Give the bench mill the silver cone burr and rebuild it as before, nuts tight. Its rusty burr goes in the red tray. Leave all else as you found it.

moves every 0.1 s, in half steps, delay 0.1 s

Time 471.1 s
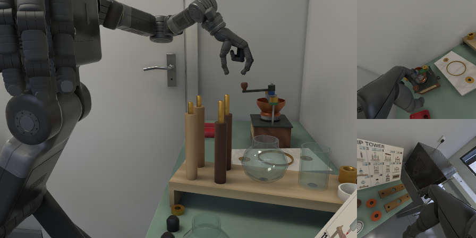C515 R472509320500600501537501407096t515488623i521606624m504606625r487607622l472604602e391483320 L539530497499600496400499502038t515480624i524427625m506427625r490460566l479460559e482495571

L383538487503474501500
L397562489503474501500
L422586490504474503500
L448608494504474503500
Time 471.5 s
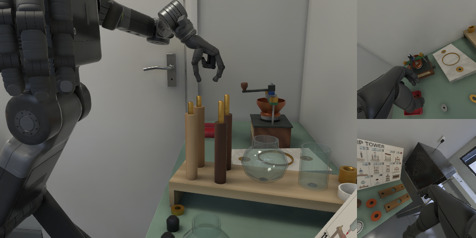C515 R472509320500600501537501407096t515488623i521606624m504606625r487607622l472604602e391483320 L518538495501600497401500485038t515480624i524427625m506427625r490460566l479460559e481501570

L474618497503476501500
L491626500503476501500e491560476
L498626501503478501500e489556477
L500622500503478501500e490554474
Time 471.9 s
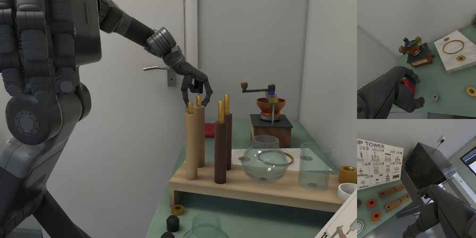C515 R472509320500600501537501407096t515488623i521606624m504606625r487607622l472604602e391483320 L513561494500600499405500469038t515480624i524427625m506427625r490460566l479460559e479513565

L500612500500480500500e488552475
L501592502500484500500
L501564502500490500500
L501538502502494499500
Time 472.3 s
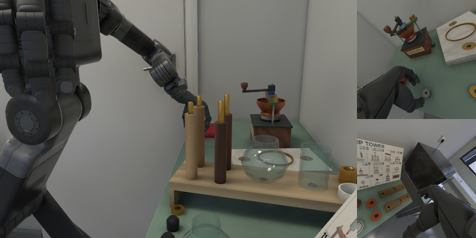C515 R472509320500600501537501407096t515488623i521606624m504606625r487607622l472604602e391483320 L513581494500600500409500458038t515480624i524427625m506427625r490460566l479460559e477522561

hold
hold
hold
hold
hold
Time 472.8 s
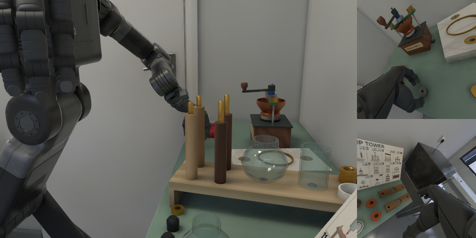C515 R472509320500600501537501407096t515488623i521606624m504606625r487607622l472604602e391483320 L513584494500600500410500456038t515480624i524427625m506427625r490460566l479460559e477523560

hold
hold
L503500501
hold
hold
L503500501
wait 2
L501508502
L500516500
L500526500
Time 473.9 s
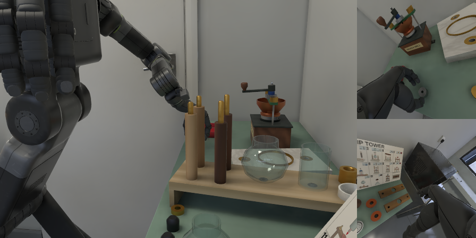C515 R472509320500600501537501407096t515488623i521606624m504606625r487607622l472604602e391483320 L513585494500600500410500456038t515480624i524427625m506427625r490460566l479460559e477523559

L500530500498500501500
L501528502
L501520502t500497500i500502500m500503500
L503510501t500492500i500507500m500508500
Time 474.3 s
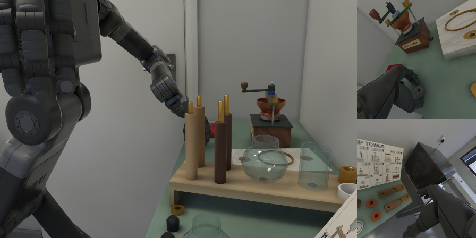C515 R472509320500600501537501407096t515488623i521606624m504606625r487607622l472604602e391483320 L513590494500600500410500456038t515480624i524427625m506427625r490460566l479460559e476525559

L501506502t501497500i500500501m500501500
Lt501489498i499504499m500505498r500500498l500500499
Lt500498500i500503500m500504500r501500500l500501500
Lt500497500i500505500m500504500r500500501
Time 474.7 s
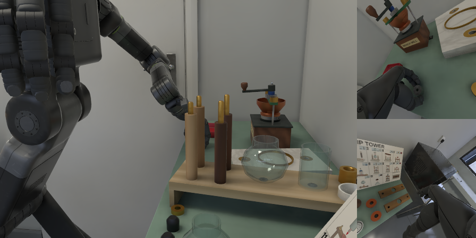C515 R472509320500600501537501407096t515488623i521606624m504606625r487607622l472604602e391483320 L513592494500600500410500456026t515472624i523431625m506432624r490460565l479460559e475525559

Lt500504501m500498501r500500501
Lt500501500m500501500
Lt500492498i500502499m500504499r500500499l500499499
Lt501487497i499505499m500507498r500500497l501500497
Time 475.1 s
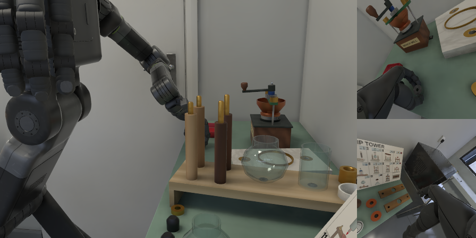C515 R472509320500600501537501407096t515488623i521606624m504606625r487607622l472604602e391483320 L513591494500600500410500456026t515474624i524434625m506433625r490460566l479461559e475525559

L500498500t501487497m500507498l501499497
L500494500t501486496i499507498m499508497r500500497
L502486499500498500500t501484495i499509497m499509497r500500497l501499497
L503472501500496500500t501482495r500500497
